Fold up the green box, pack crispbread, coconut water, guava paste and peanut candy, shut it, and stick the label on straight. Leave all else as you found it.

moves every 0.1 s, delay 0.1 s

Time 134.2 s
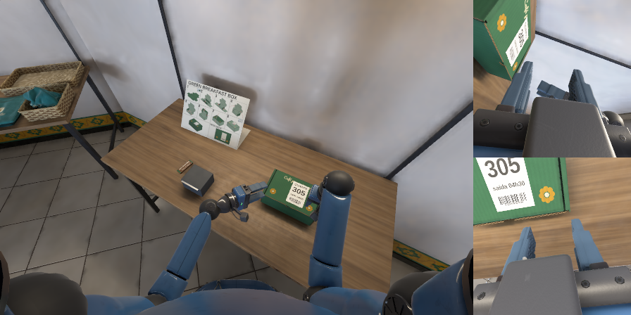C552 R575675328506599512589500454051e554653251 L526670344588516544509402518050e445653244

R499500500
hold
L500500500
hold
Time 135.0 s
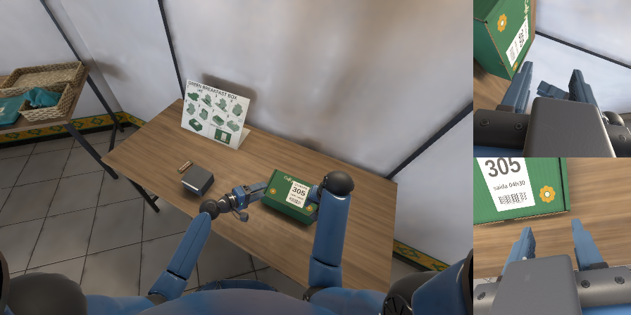C552 R574675327506599512589500454051e554653250 L526670344588516544509402518050e445653244

hold
hold
hold
hold
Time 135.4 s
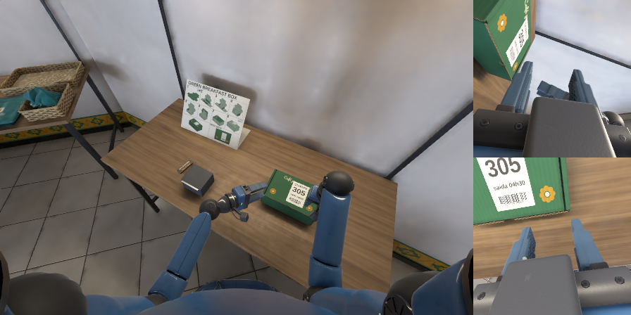C552 R574675327506599512589500454051e554653250 L526670344588516544509402518050e445653244

done
